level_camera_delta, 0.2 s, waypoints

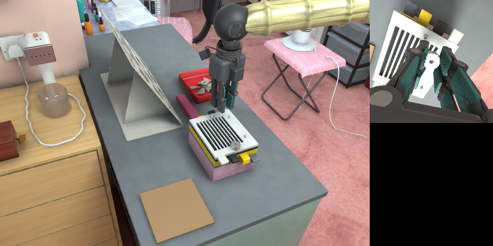R 116 543 724, 0 100 0, 82 0 57, 20. Base. Camera 705, 1 65 76, 100 -2 0

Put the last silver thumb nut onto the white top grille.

R480497506500455500480 B500500500
